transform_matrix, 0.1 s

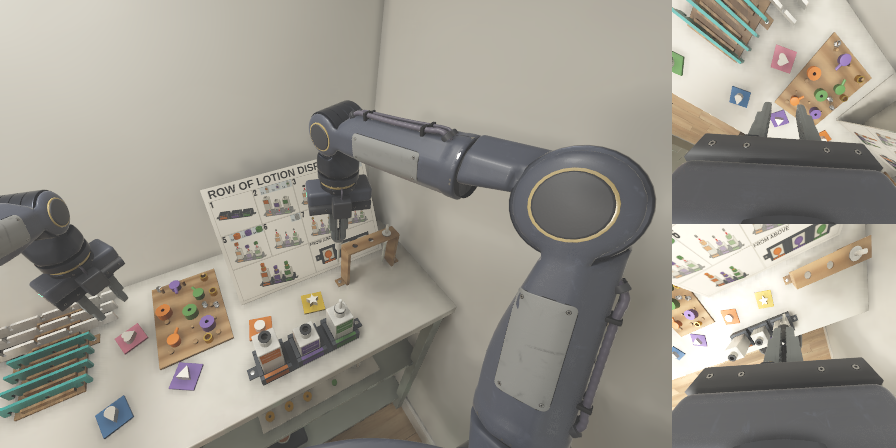R 484 -94 253, 0 -1 -100, 0 -100 1, 6. L 441 351 182, 0 0 -100, 78 -62 0, 35. Base. Camera 54 -14 697, 71 -13 -69, -17 -98 0
right matrix: 1.000 -0.004 0.003 0.484 -0.004 -1.000 -0.006 -0.094 0.003 0.006 -1.000 0.253; gripper: 0.006
left matrix: 0.621 0.783 0.001 0.441 0.783 -0.621 0.001 0.351 0.001 0.001 -1.000 0.182; gripper: 0.035
base: 0.000 0.000 0.000

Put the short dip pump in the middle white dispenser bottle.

right matrix: 1.000 -0.003 0.001 0.446 -0.003 -1.000 -0.001 -0.062 0.001 0.001 -1.000 0.230; gripper: 0.000
left matrix: 0.622 0.783 0.002 0.441 0.783 -0.622 0.001 0.351 0.002 0.001 -1.000 0.182
